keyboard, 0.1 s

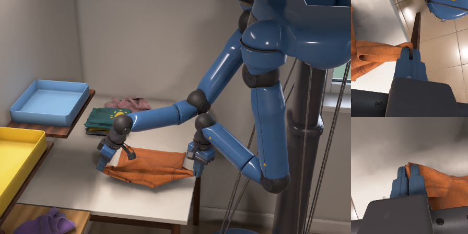R -284 1148 1548, -43 90 7, 25 4 97, 6. L 90 1147 1509, -9 100 2, 76 8 -65, 3. Base. Camera 1232, 0 51 86, 100 0 0

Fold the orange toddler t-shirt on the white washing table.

R> a1 f3 s2 L> a1 f3 s2 z2
